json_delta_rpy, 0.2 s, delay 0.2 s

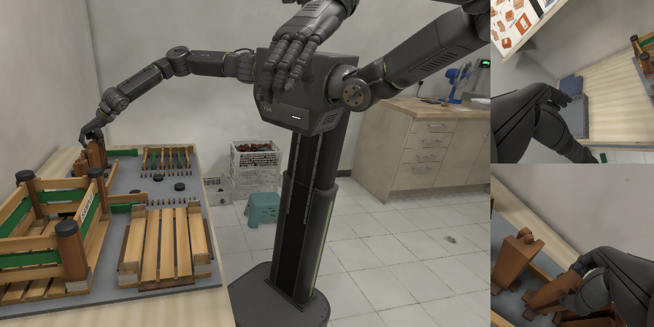R 528 -557 142, 0 0 -100, 87 -50 0, 21, tips 13 24 103, 20 58 105, 5 58 105, -8 34 53, -17 33 48. L 491 287 500, 0 0 -100, -100 0 0, 81, tips 13 10 103, 18 -89 104, 3 -90 105, -11 -90 102, -24 -88 86. Base. Camera 813 531 570, -65 -64 -42, -72 69 7

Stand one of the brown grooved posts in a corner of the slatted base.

{"right": {"position": {"x": -15.0, "y": 32.5, "z": 20.7}, "rotation": {"roll": 0.0, "pitch": 0.0, "yaw": 3.4}, "grip": 0.08, "ring": {"ring_x": 0.1, "ring_y": -0.1, "ring_z": -1.1}, "little": {"little_x": -0.2, "little_y": 0.1, "little_z": -1.1}}, "left": {"position": {"x": 0.2, "y": -0.3, "z": 0.0}}}
